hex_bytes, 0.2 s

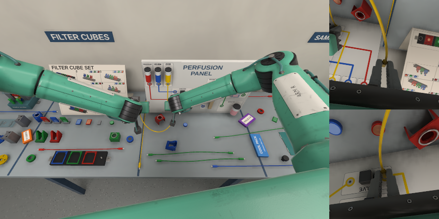R 56 687 568, 0 82 57, -100 0 0, 10. L -120 559 477, 1 71 71, -100 0 1, 10. Base. Camera 762, 0 78 63, 100 0 0

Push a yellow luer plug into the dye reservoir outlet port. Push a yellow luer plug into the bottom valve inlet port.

7F57FC80E80C7E87FDFF6800804803800800800FFE800800800
